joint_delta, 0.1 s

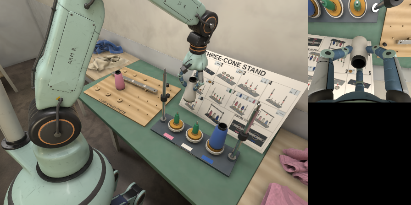R joints 27 17 97 6 58 -85, 427 -211 969, 1 1 -100, 57 82 1, 37, tips 0 -28 146, 22 12 146, -23 13 146. Torso joints 210. Base. Camera -157 -409 1397, 62 42 -66, 55 -84 -1

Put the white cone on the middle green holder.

R557467542506497440485t500516494i481489490m521488490 B500500500
